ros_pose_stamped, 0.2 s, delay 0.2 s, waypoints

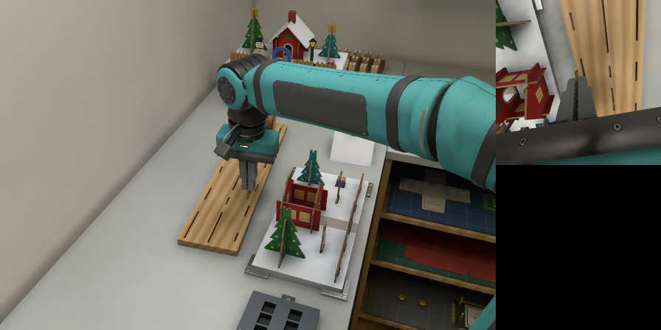R 518 -5 920, 0 -1 -100, 82 57 0, 2. Camera -29 444 1497, 62 -51 -60, -64 -77 -1
pose: {position: {x: 0.5183, y: -0.0053, z: 0.9200}, orientation: {x: 0.466, y: 0.885, z: -0.002, w: 0.003}}
gripper: {position: 0.0025}

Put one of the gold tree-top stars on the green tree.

pose: {position: {x: 0.4387, y: 0.0081, z: 1.0023}, orientation: {x: 0.465, y: 0.885, z: -0.001, w: -0.002}}
gripper: {position: 0.0000}
